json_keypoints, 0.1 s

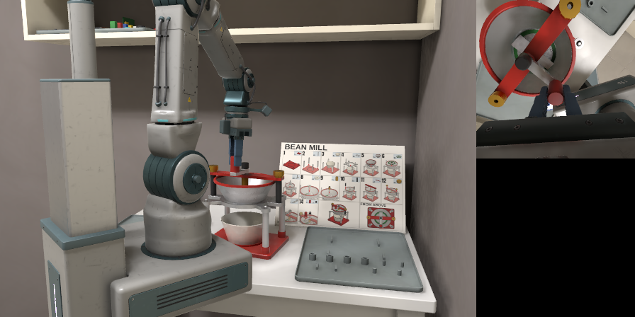R 330 162 266, -8 -3 -100, -23 -97 5, 24. Base. Camera -402 -861 495, 58 80 -17, 81 -59 0
{"arm": {"points": [339.2, 165.7, 385.6, 335.0, 183.1, 264.9, 324.7, 140.0, 267.2]}, "base": [0.0, 0.0, 0.000]}

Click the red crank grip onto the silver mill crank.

{"arm": {"points": [341.0, 165.1, 383.5, 332.9, 170.4, 263.4, 328.4, 150.9, 264.6]}, "base": [0.0, 0.1, 0.000]}
